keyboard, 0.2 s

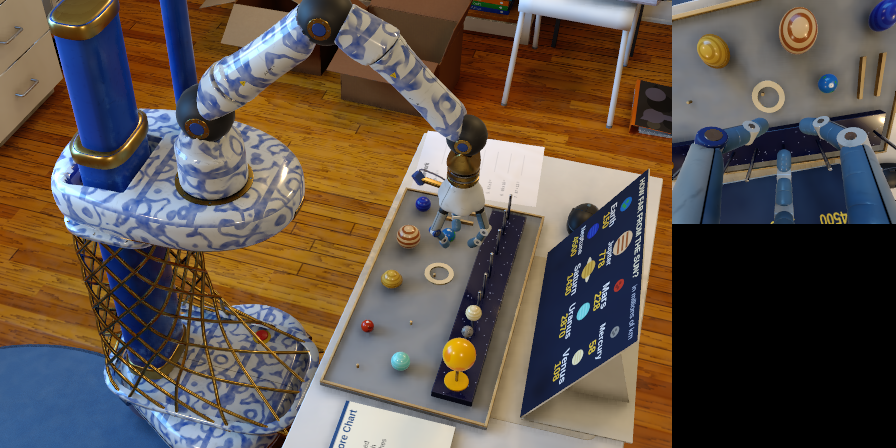R 206 1270 1290, 0 100 0, 86 -1 50, 41, tips 0 -29 147, 25 14 147, -25 14 147. Camera 1378, -2 69 72, 100 3 0

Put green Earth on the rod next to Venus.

> a3 f9 w43
